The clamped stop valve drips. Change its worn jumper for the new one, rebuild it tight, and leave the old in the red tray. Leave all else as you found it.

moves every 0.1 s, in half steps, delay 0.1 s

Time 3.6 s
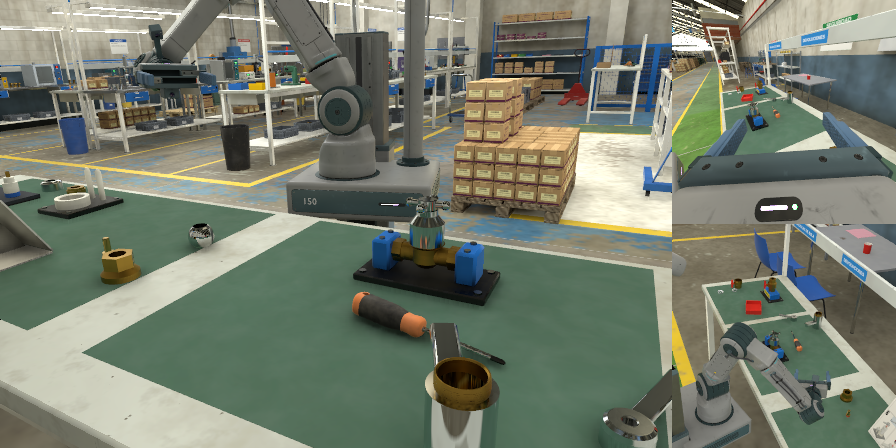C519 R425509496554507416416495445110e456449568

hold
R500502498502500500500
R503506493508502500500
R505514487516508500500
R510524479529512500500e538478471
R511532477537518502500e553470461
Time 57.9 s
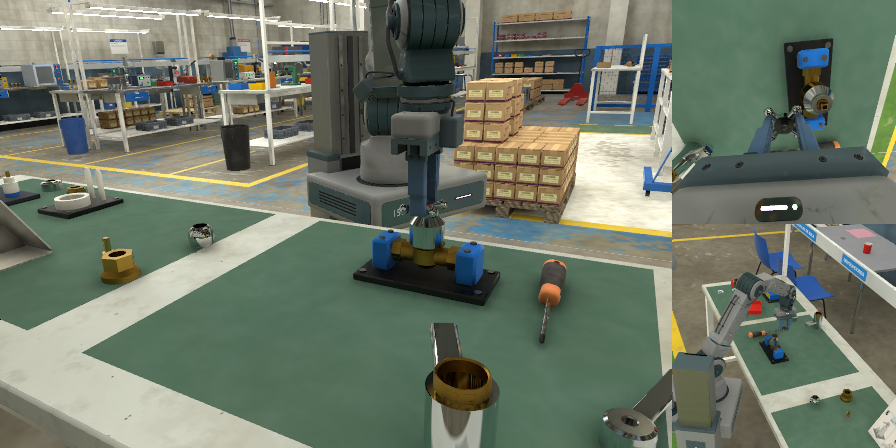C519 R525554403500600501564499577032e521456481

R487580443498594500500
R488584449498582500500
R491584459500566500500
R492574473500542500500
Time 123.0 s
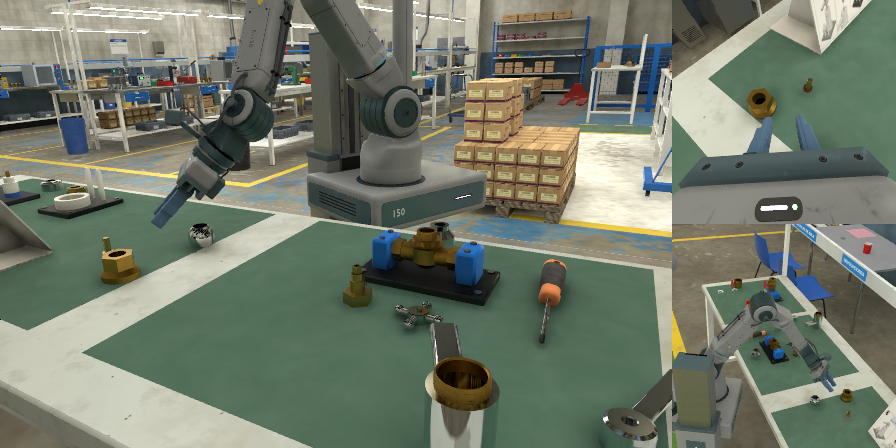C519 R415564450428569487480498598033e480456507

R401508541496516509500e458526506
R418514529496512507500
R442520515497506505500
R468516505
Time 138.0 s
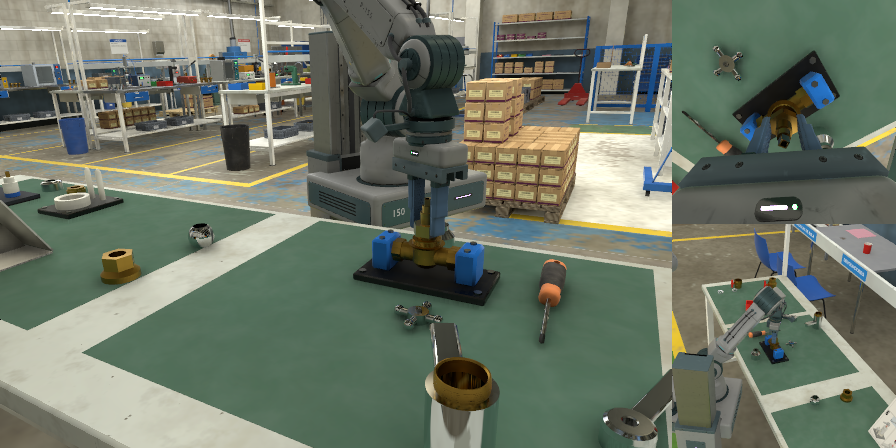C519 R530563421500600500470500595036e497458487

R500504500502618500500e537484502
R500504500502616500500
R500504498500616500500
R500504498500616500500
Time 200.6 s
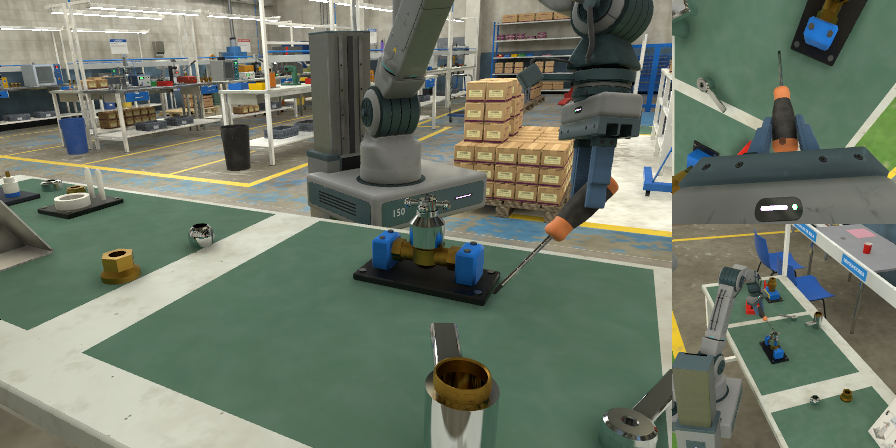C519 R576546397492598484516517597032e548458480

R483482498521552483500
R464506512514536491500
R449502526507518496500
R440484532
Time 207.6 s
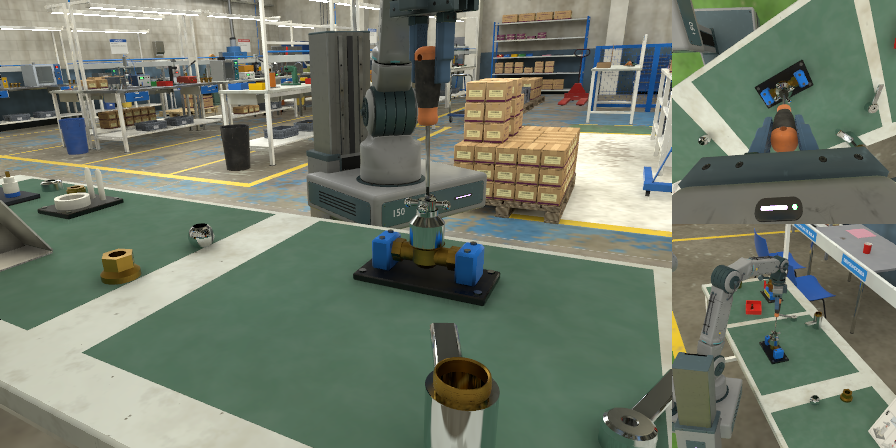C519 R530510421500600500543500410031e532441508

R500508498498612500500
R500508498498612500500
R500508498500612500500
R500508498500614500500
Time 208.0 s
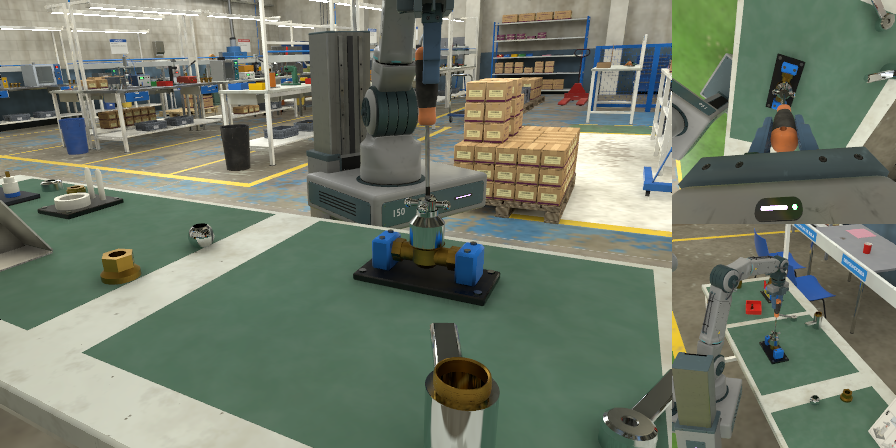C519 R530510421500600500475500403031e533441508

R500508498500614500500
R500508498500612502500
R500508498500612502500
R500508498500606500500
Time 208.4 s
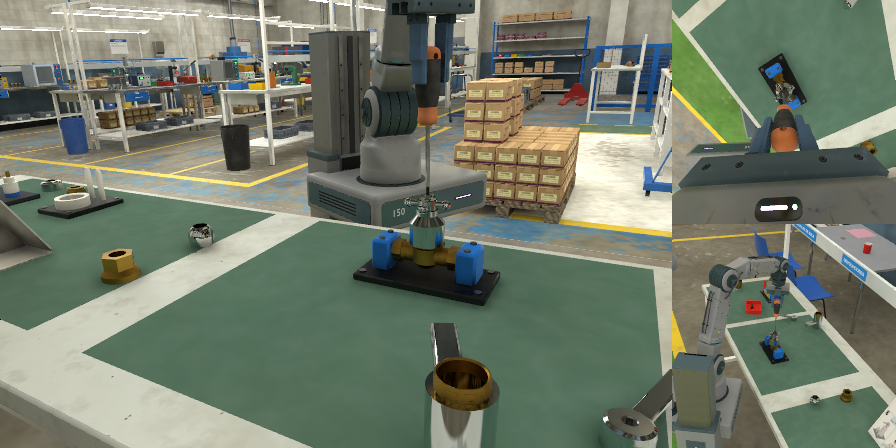C519 R530510421500600501409501459031e536442507

R500508500498568500500
R500508500498528500500
hold
hold
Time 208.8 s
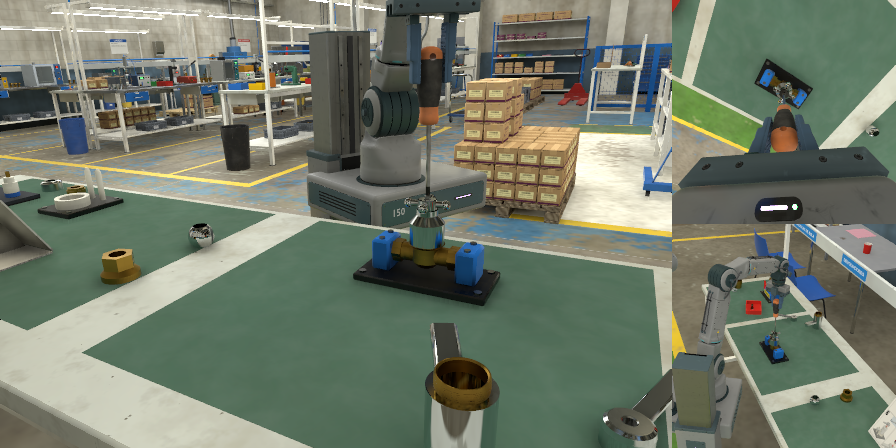C519 R530511421500600500401500488031e536442507

R501498498500492500500
R502490500500478500500
R502488500500444500500
R500492500498412500500
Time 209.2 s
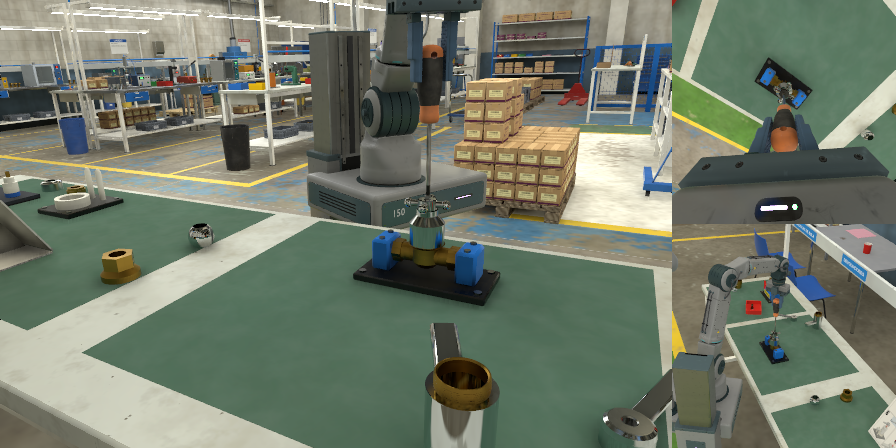C519 R530509421500600501405500470031e536442508

R500498500500394500500
R500500500500392500500
R498500500500392500500
R500500500500390500500
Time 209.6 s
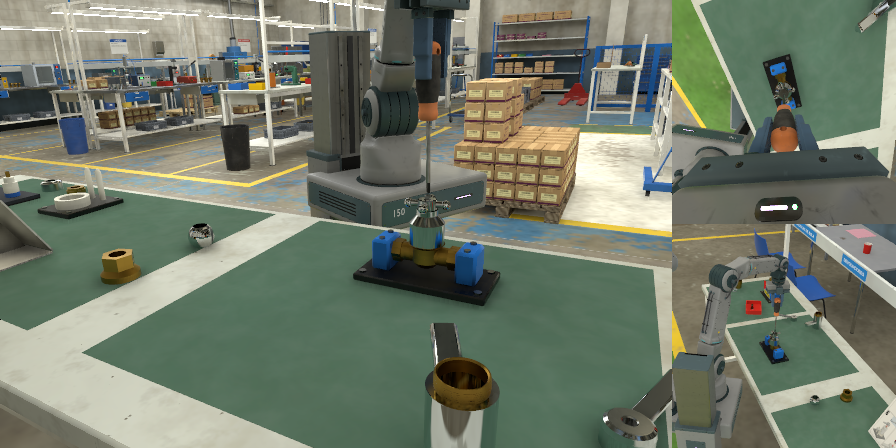C519 R530509421499600500451500413031e534441508

R500500500500390500500
R500498498500390500500
R500498500500390500500
R500500500500390500500
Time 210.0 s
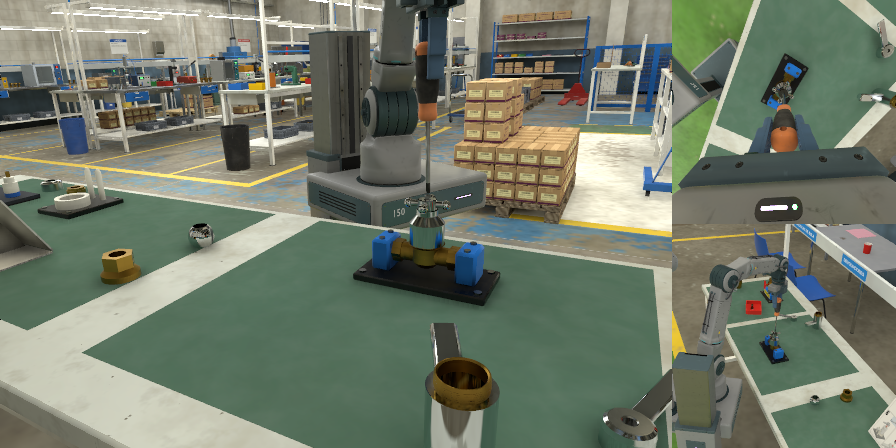C519 R530509420500600499528500404031e533441508

R500500500500390500500
R498500500500390500500
R500500500500390500500
R500500500500390500500
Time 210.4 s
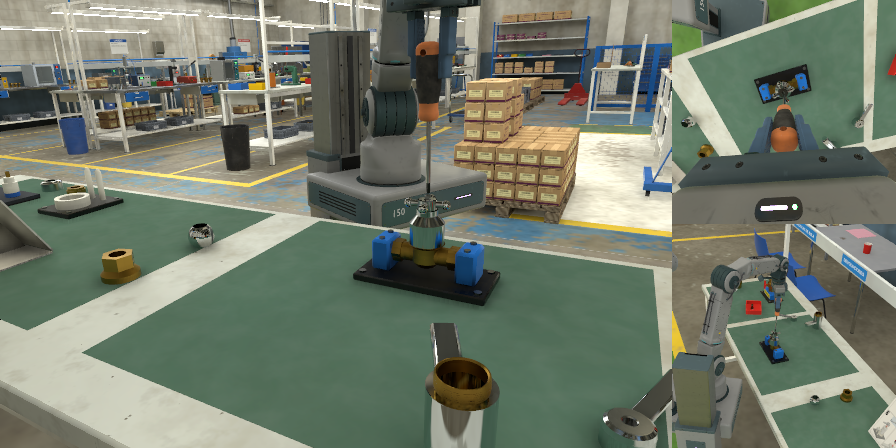C519 R530509420500600499588499452031e531441508

R500498500500390500500
R500498500500390500500
R500500500498390500500
R500500500498390500500
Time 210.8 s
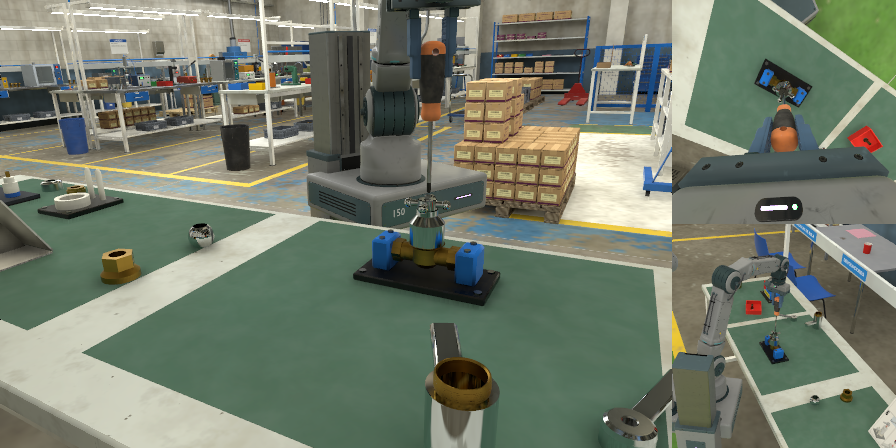C519 R530509420501600499596500528031e530441508

R500500500500390500500
R500498500500390502500
R500500500500390500500
R500500502498390500500
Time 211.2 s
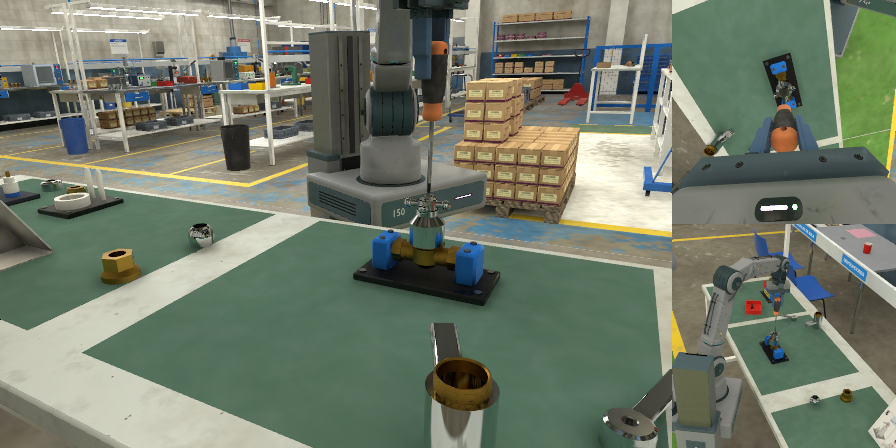C519 R530509420501600500548500588031e529441508

R500500500498390500500
R500498500500398500500
R500498500500434500500
R498500500500474500500
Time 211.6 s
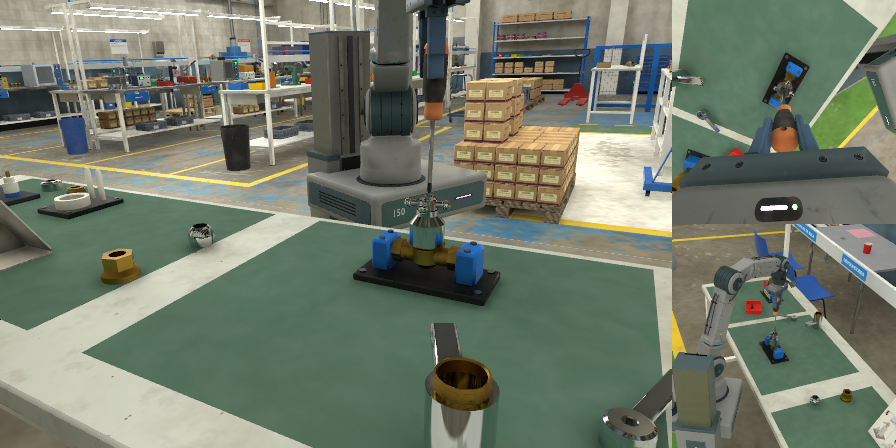C519 R530509420501600500487500599031e528441508

hold
hold
R498500500500500500500
R496502501
R497510503
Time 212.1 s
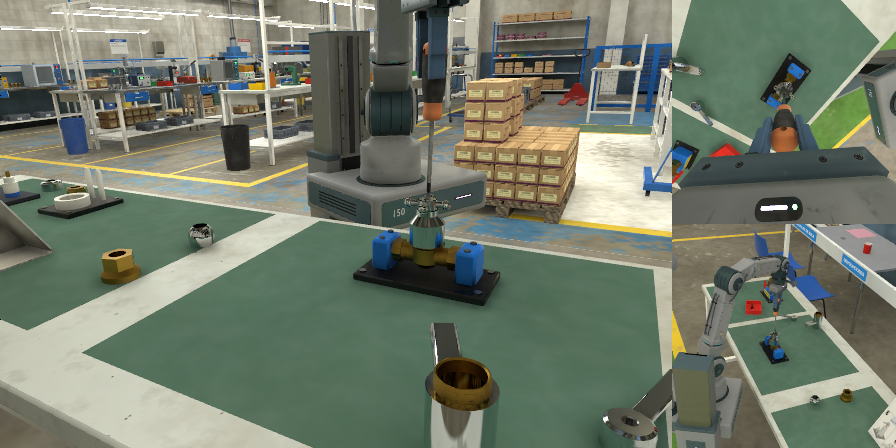C519 R530509421501600500482500598031e527441508

R498518500500506500500
R500514500500544500500
R500508498500584500500e498500500
R500508498500608502500
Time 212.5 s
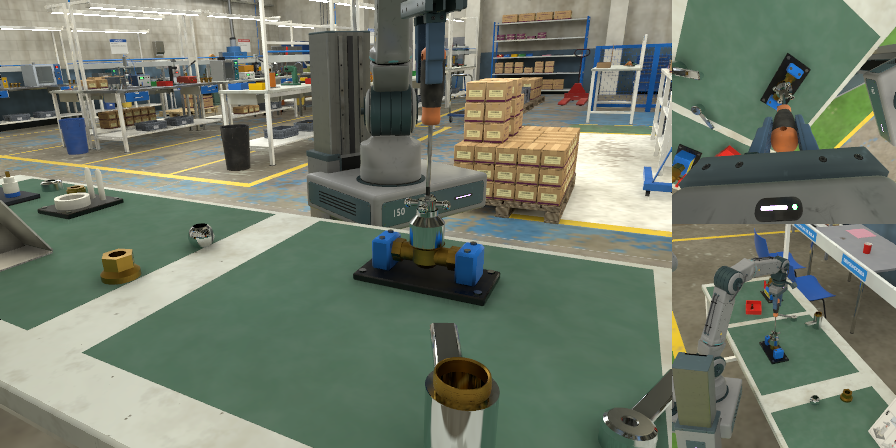C519 R530511421501600500501500600031e527441508

R500508498500612500500
R500508498500614500500
R501508498500614502500
R501508498500614502500
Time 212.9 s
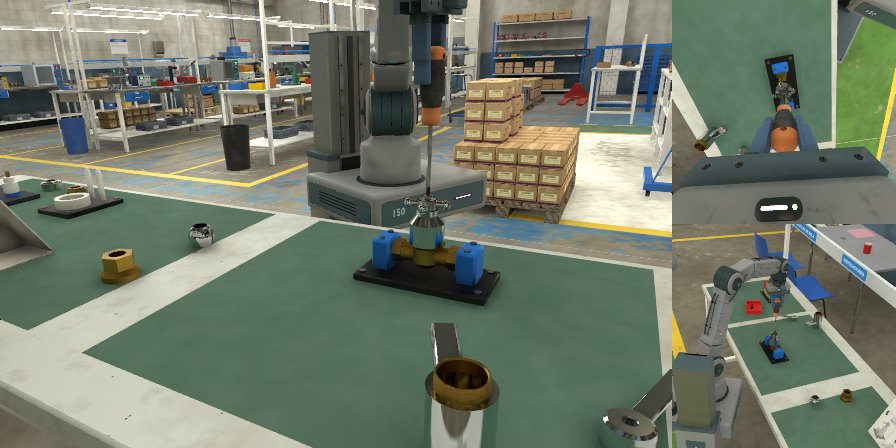C519 R530511421501600500572499570031e529441508

R500508498500612500500
R500508498498612500500
R500508498498614500500
R500508498500614502500
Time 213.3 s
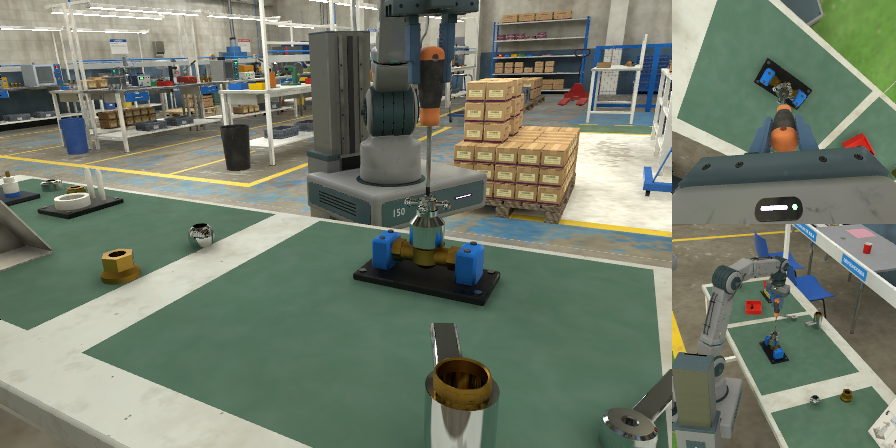C519 R530511421501600500600499508031e530441508

R499508496500614500500
R500508498500612500500
R500508498499612502500
R500508498499614502500
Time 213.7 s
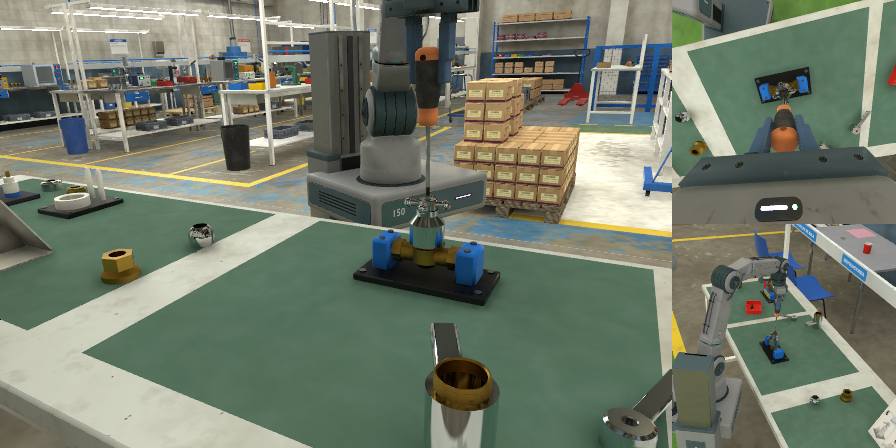C519 R530511421501600500575500434031e531441508

R500508498500614502500
R500508498500614500500
R500508498500614502500
R500508500500614502500
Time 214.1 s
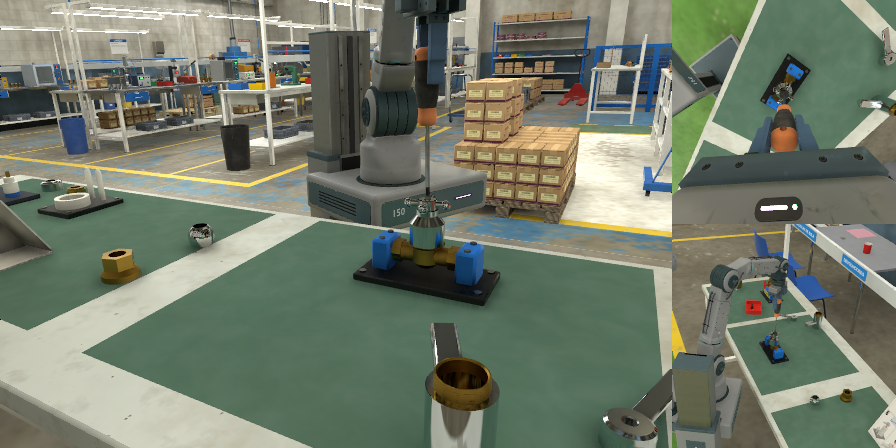C519 R530511421500600500505500400031e533441508

R500508500500612502500
R500508500500612500500
R500508500500614500500
R502508500500614500500
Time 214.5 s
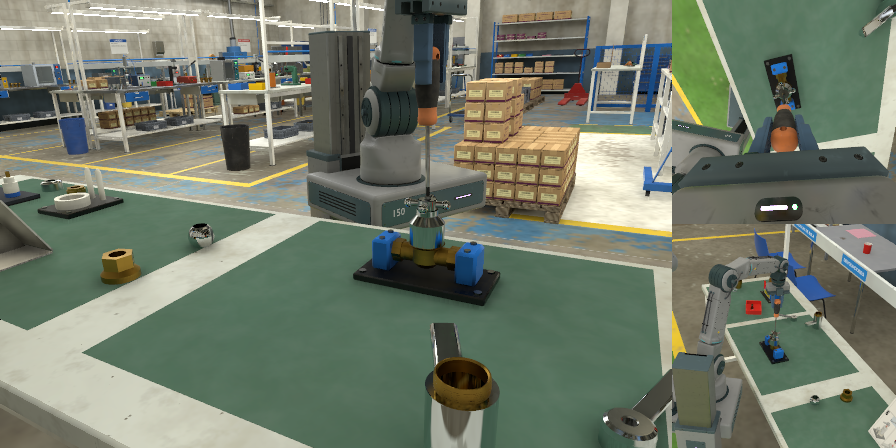C519 R530511421500600500425500434031e536442508

R502508500500606500500
R502508500500568500500
R501508498502528500500
hold
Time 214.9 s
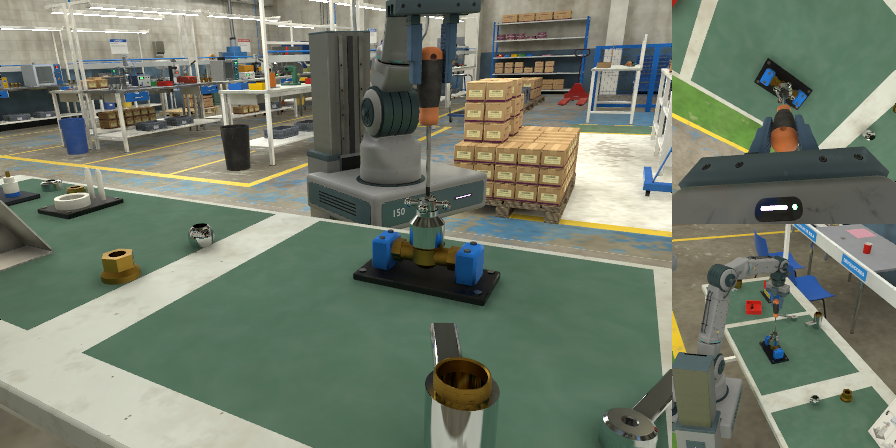C519 R530511421500600500401500487031e537442507

hold
R500498500500494500500
R500490500500480500500
R500488500500444500500
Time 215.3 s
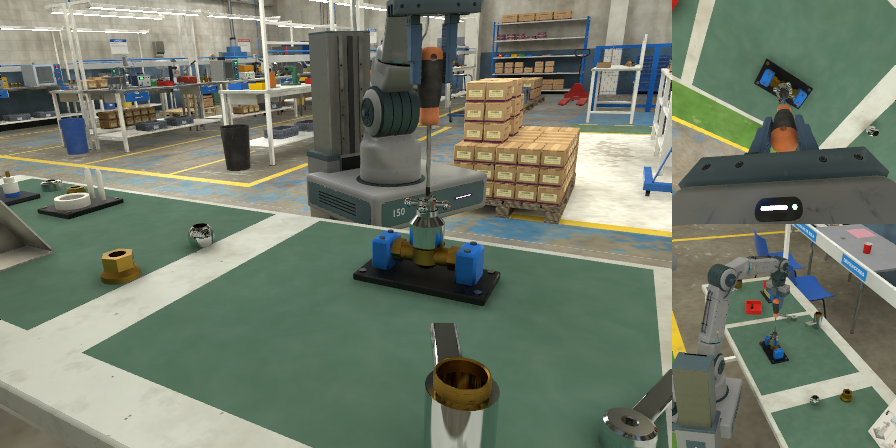C519 R530510421500600501401500485031e537442507

R500492500500412500500
R500498500500394500500
R500500500500390498500
R498500500500390498500
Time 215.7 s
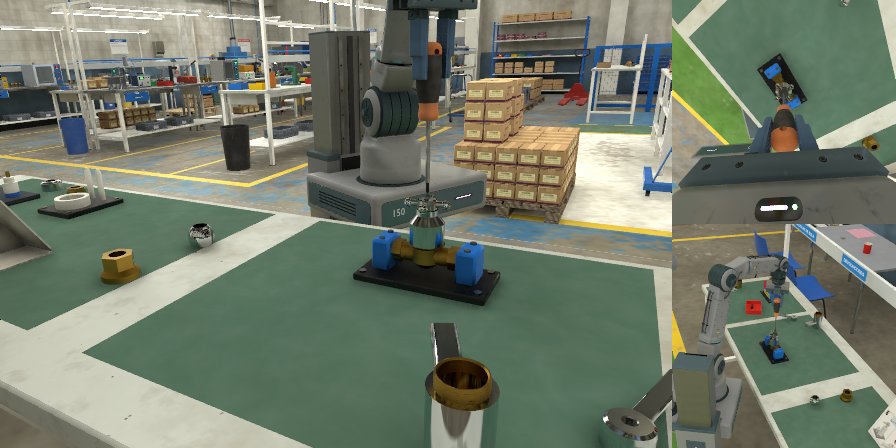C519 R530509420499600501422500437031e536442507

R498498500500390500500
R500500500500390500500
R500500500500390500500
R498500500500392500500
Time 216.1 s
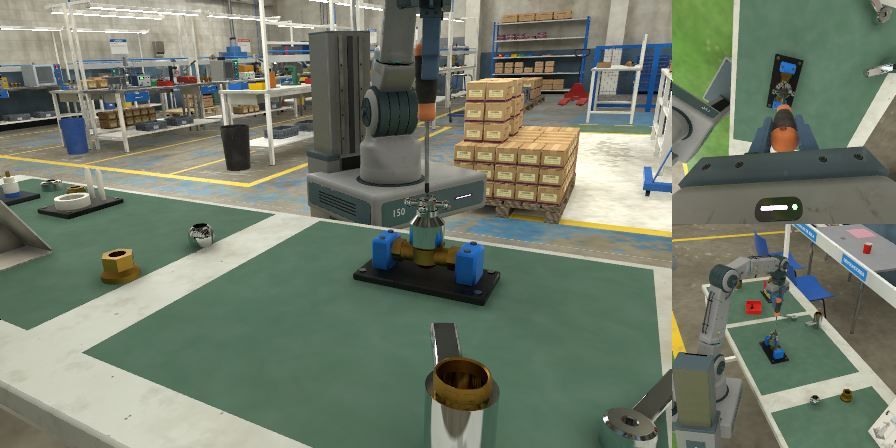C519 R530509421500600500499500400031e534441508

R500498500500390500500
R500500500500390500500
R500500500500390500500
R498500500500390500500
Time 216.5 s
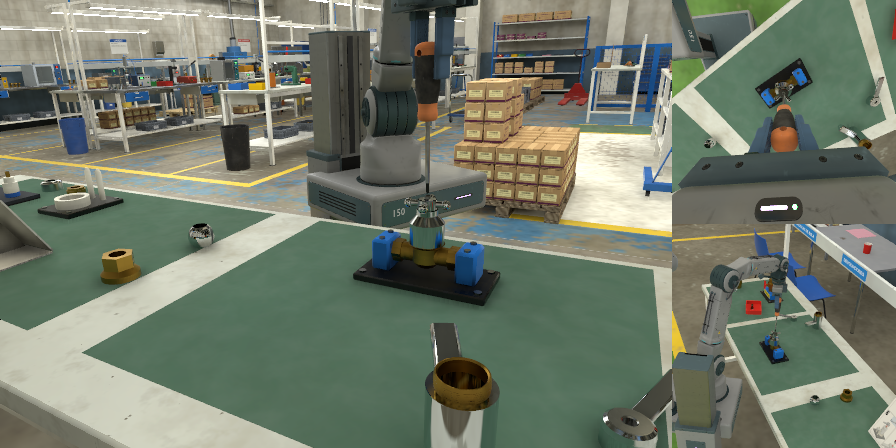C519 R530509421500600500570500428031e532441508

R498498500500390500500
R498498500500390500500
R500500500500390500500
R500500502500390500500e486500501
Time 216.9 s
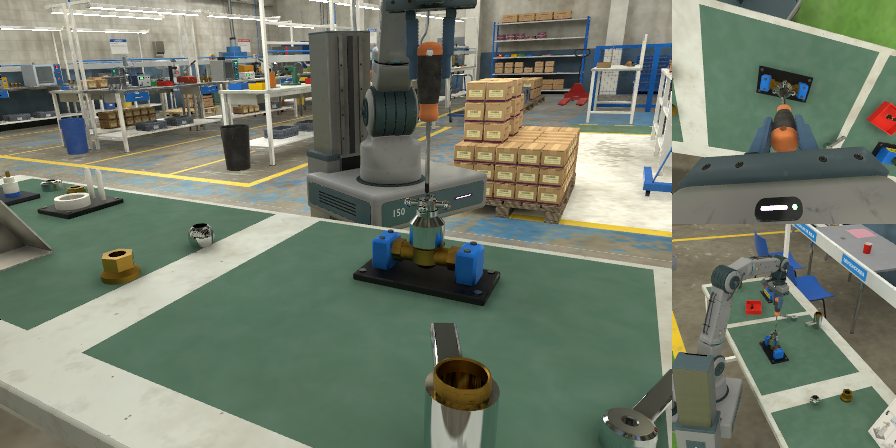C519 R530509421500600500600500499031e531441508

R500500502498390500500
R498498500498390500500
R500498500500390500500
R500500500500390500500
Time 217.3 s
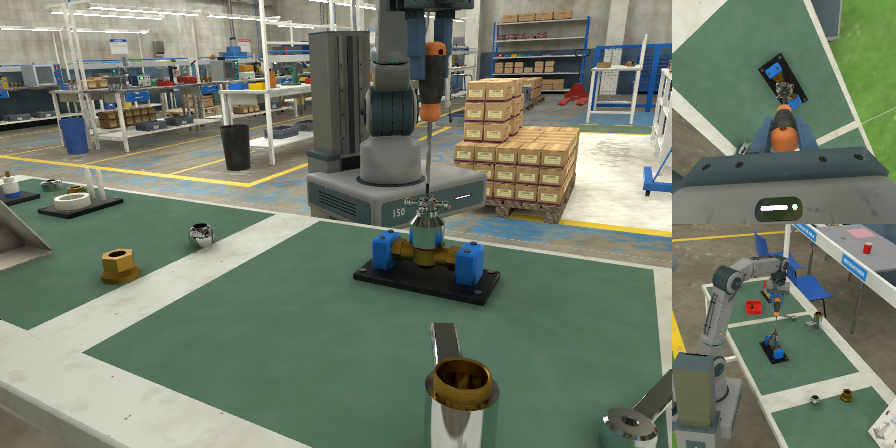C519 R530509421501600499578500562031e529441509

R500500500500390500500
R500500500500390500500
R498502500500398500500
R500510500500434500500
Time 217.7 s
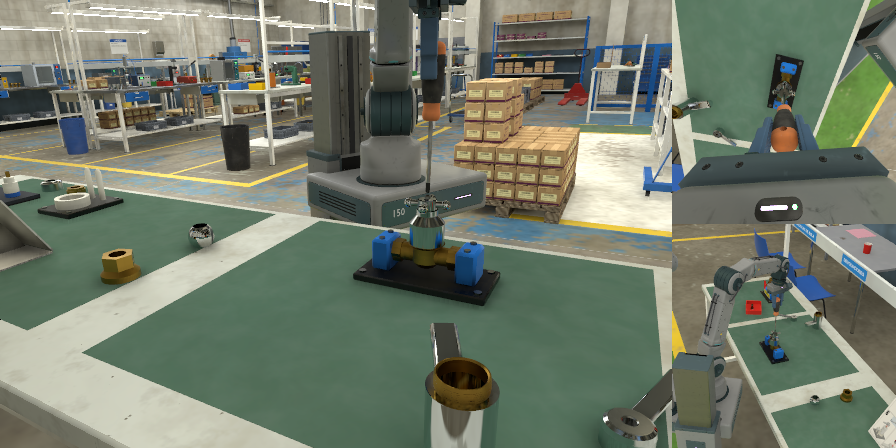C519 R530509421501600500502500600031e527441508

R500518500498480500500
R502514500500540500500
R500508500500584500500
R500508498500608500500
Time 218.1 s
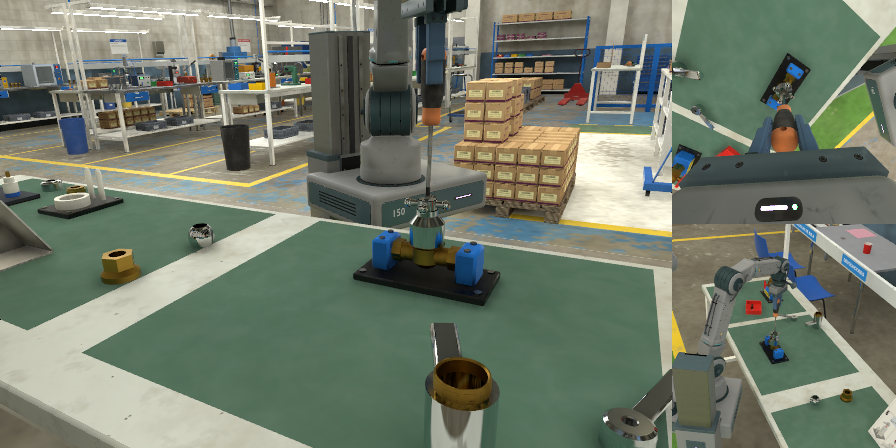C519 R530511421501600500501500600031e527441508

R500508498500614500500
R500508498500614500500
R500508498500614500500
R500508498500614500500
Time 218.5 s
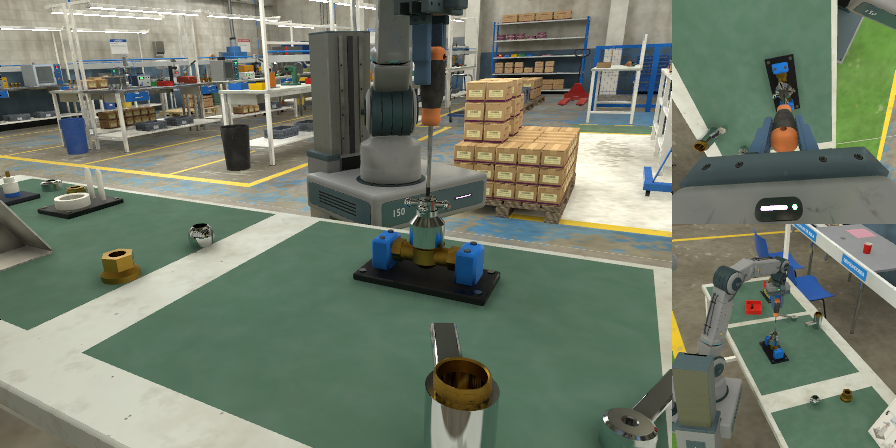C519 R530511421501600500564500577031e529441508

R501508498500614502500
R501508498500614502500
R500508498500614500500
R498508499498614500500
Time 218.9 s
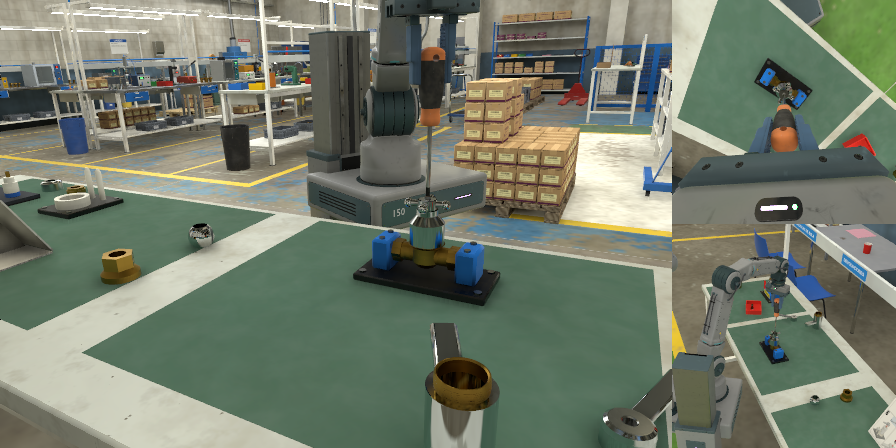C519 R530511421500600500600500498031e531441508

R500508498498614500500
R500508498500614502500
R499508496500614500500
R500508498500614500500
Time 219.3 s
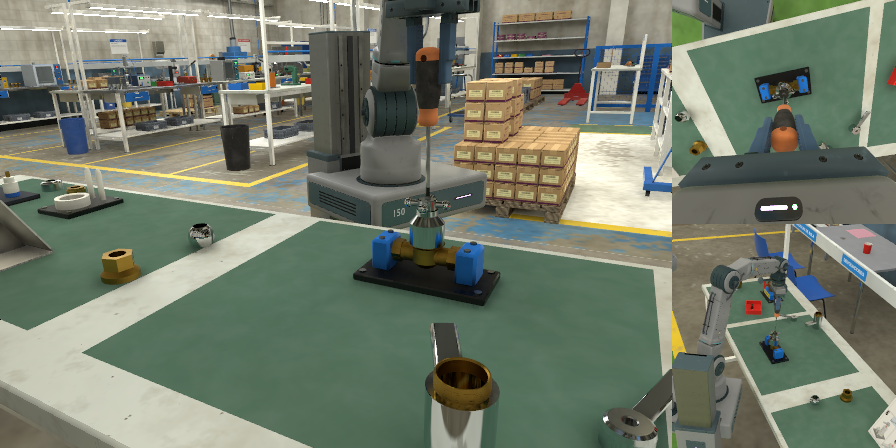C519 R530511421500600500568500427031e532441508

R500508498499614502500
R500508498500614502500
R500508498500614500500
R500508498500614500500
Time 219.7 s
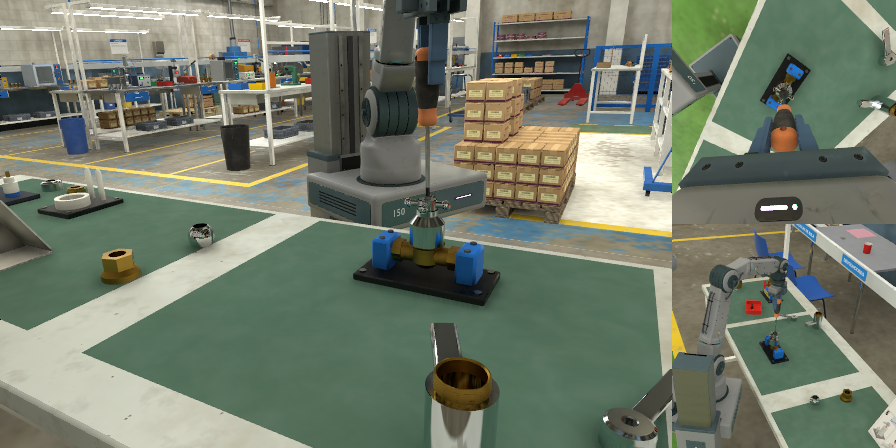C519 R530511421500600500505500400031e534442508

R500508500500614502500e502500500
R502508500500614502500
R500508500500614500500
R500508500500614500500
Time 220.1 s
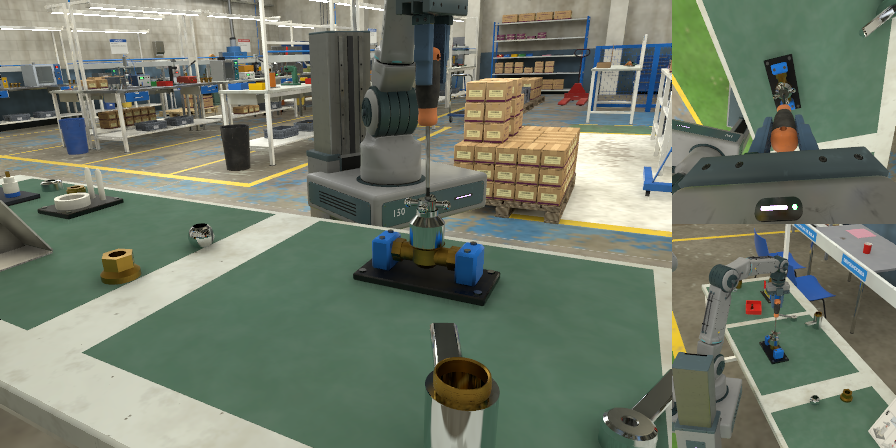C519 R530511421500600500425500433031e535442507

R502508500500608500500
R502508500500570500500
R501508498500530500500
hold
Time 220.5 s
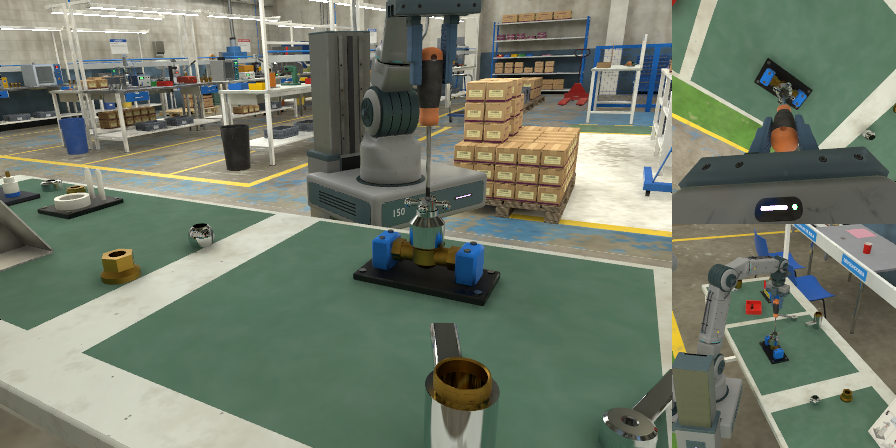C519 R530511421500600500401500487031e536442507

hold
R500498500500492500500
R500490500500480500500
R498488500500446498500
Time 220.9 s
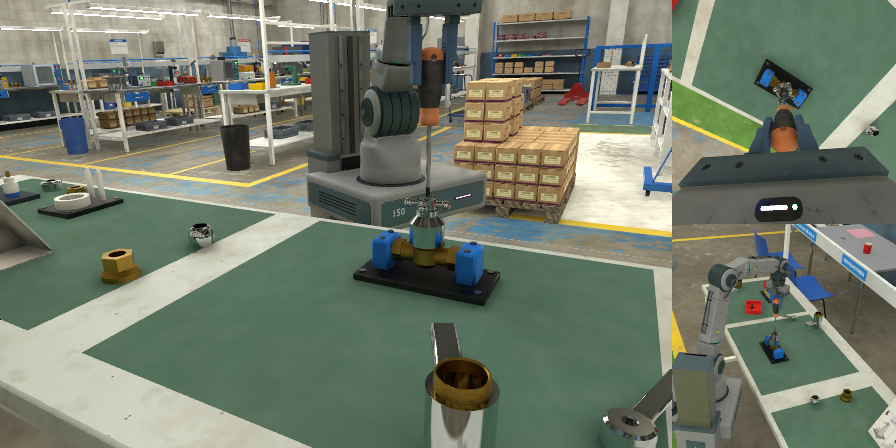C519 R530511421500600501401500484031e536442507

R498492500500412498500
R498498500500394500500
R500500500500390500500
R500498500500390500500
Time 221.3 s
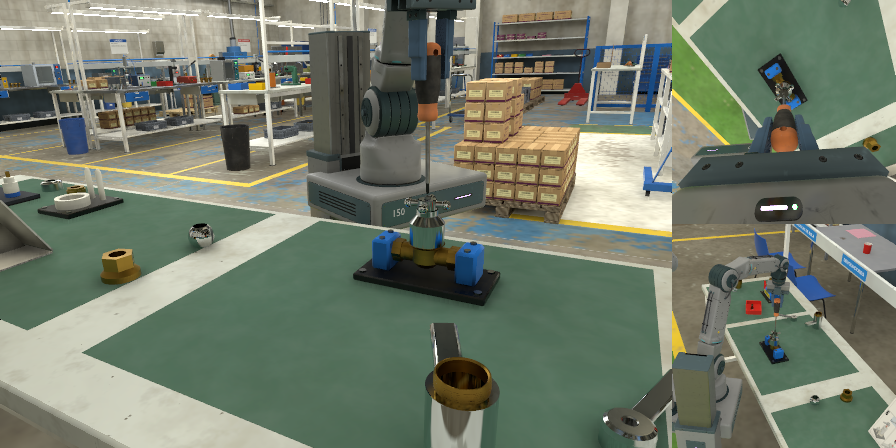C519 R530509421500600500422500437031e535442508

R500498500500390500500
R500500500500390500500
R498500500500390500500
R498500500500390500500
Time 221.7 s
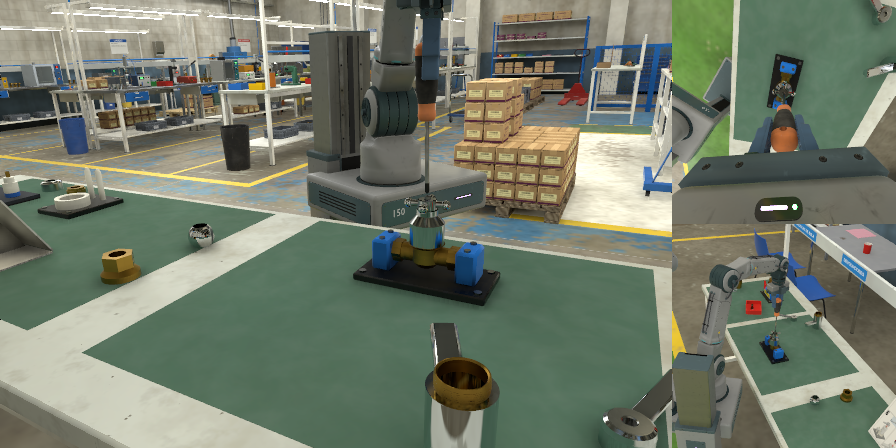C519 R530509421500600500499500400031e533441508

R500500500500390500500
R500500500500390500500
R500500500500390500500
R500500500500390500500
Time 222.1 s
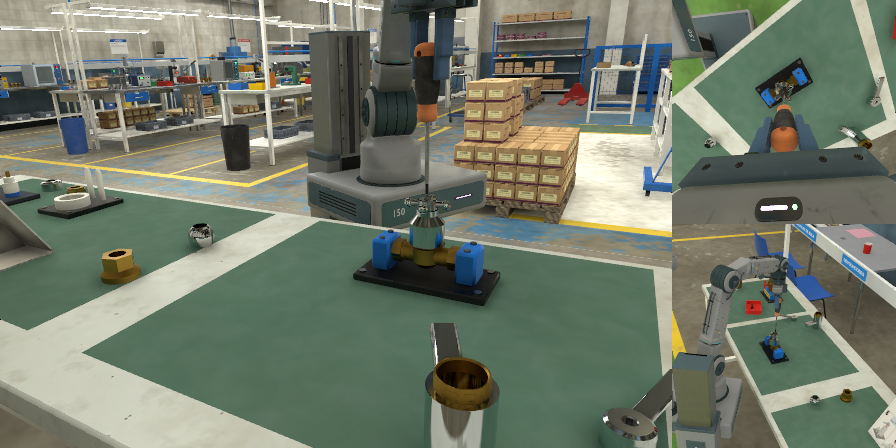C519 R530509421500600500563500422031e532441508

R500500500500390500500
R498498500500390500500
R500498500500390500500
R500498500500390500500
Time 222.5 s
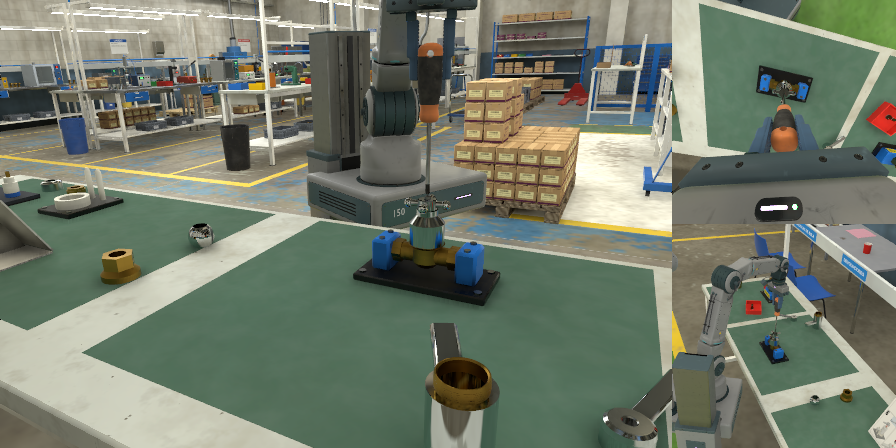C519 R530509421500600499600500499031e530441508

R500500500500390500500
R498500500500390500500
R498500500498390500500
R500500500498390500500
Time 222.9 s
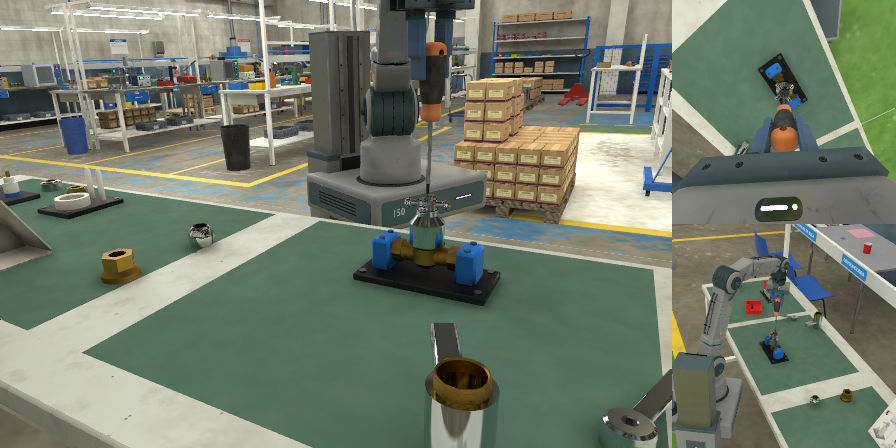C519 R530509421501600500571500570031e529441508

R500500502500390500500
R500500502500390500500
R498500500500398500500
R500508500500434500500
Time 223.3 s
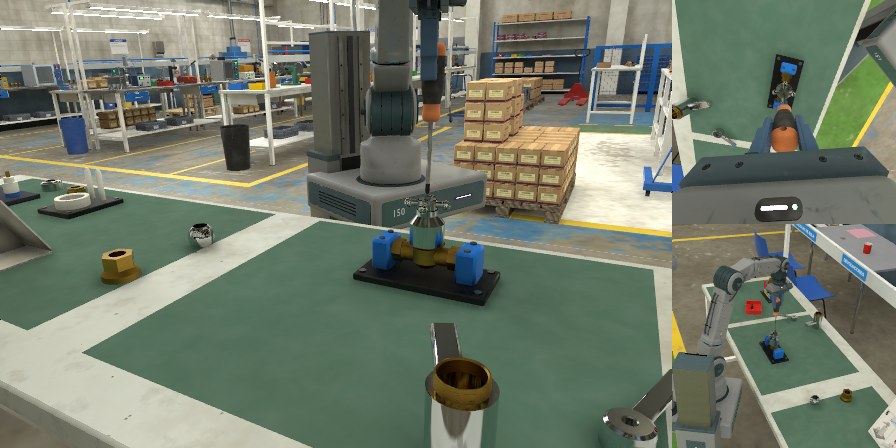C519 R530509421501600500511500599031e528441508

R500518500500482500500
R500516500500540500500
R500508500500584500500
R500508498500608500500
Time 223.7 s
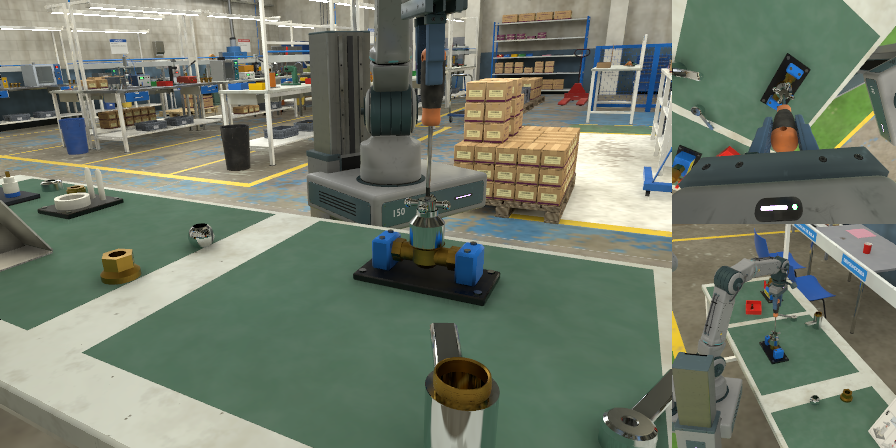C519 R530511421501600500501500600031e528441508

R500508498500614500500
R501508498500614500500
R501508498500614502500
R501508498500614500500
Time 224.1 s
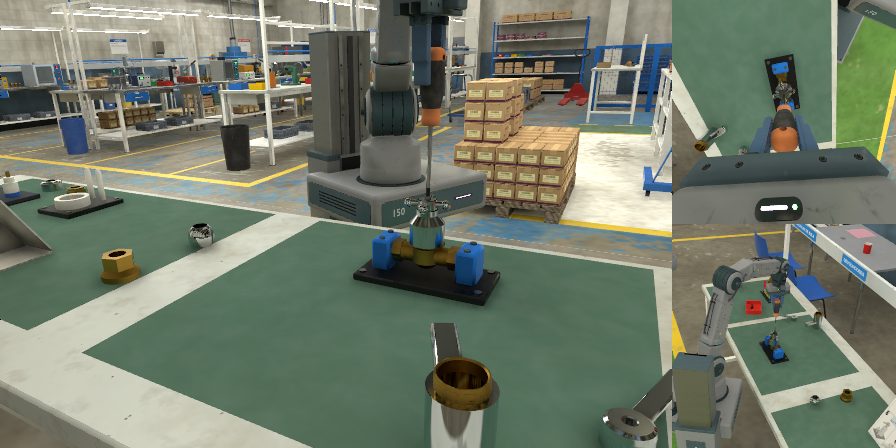C519 R530511421501600500572500570031e530441508

R500508498500614500500
R499508496500614500500
R499508496500614500500
R500508498498614500500
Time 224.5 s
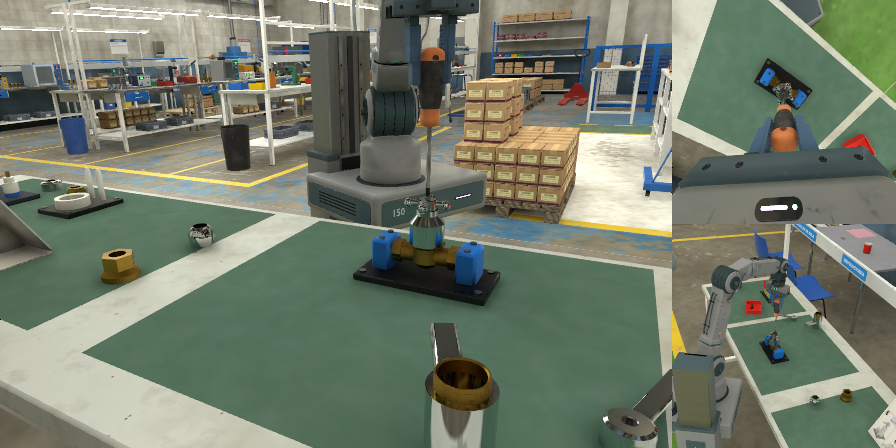C519 R530511421501600500600499498031e531441508

R500508498499614502500
R500508498499614502500
R499508496500614502500e501502498
R498508499498614500500
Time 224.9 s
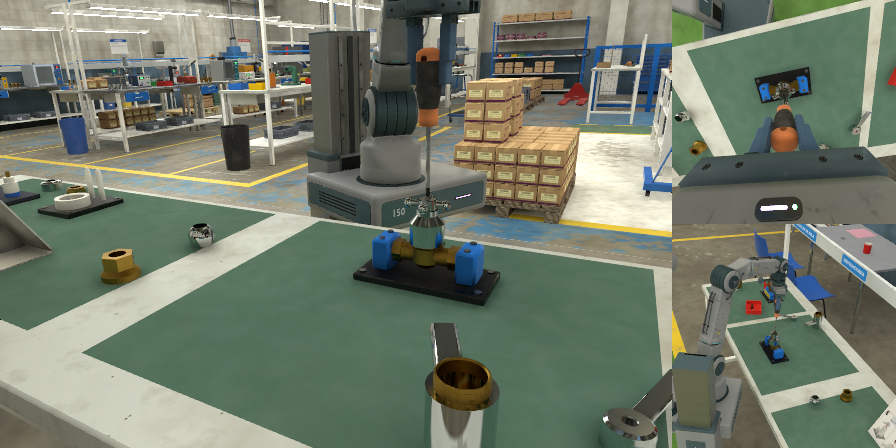C519 R530511421500600500575500434031e532441508

R498508499498614500500
R500508498500614502500
R499508496500614502500
R500508498500614500500
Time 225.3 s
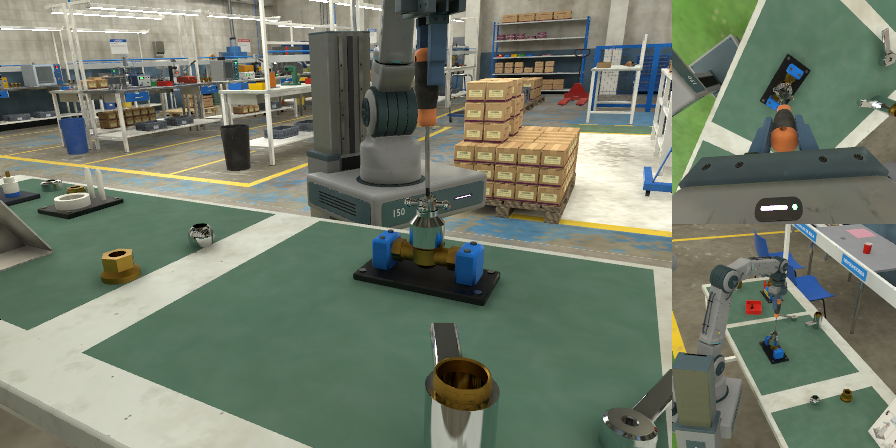C519 R530511421500600500495500400031e534442507

R498508500498614500500
R500508500500614502500
R500508498500614502500
R500508498500614500500
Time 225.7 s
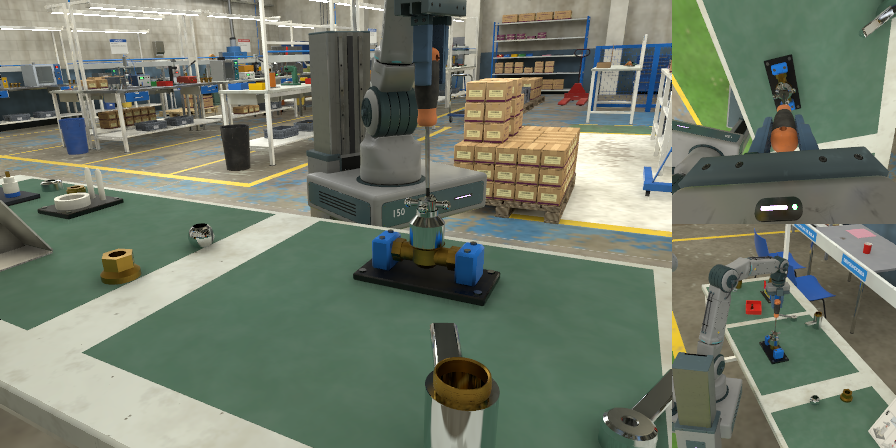C519 R530511421500600500425500433031e535442507

R500508498500608500500
R502508500500570500500
R501508498500530500500
hold
